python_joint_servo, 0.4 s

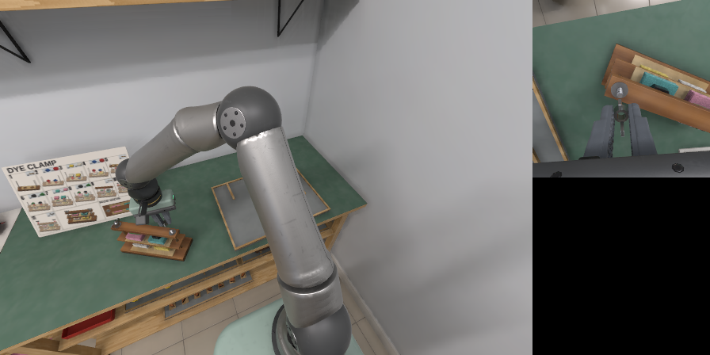R joints 0 36 43 103 -31 52 -118, 478 276 968, 3 1 -100, 8 100 2, 14. Torso joints 537. Base. Camera 7 118 1550, 64 -28 -72, -39 -92 0
arm.servo_j([-0.008, 0.621, 0.748, 1.797, -0.543, 0.900, -2.065])
arm.gripper.move(0.014)
torso.move(0.537)
base.move(0.000, 0.000, 0.000)

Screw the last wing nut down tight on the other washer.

arm.servo_j([-0.020, 0.659, 0.727, 1.805, -0.562, 0.872, -2.054])
arm.gripper.move(0.000)
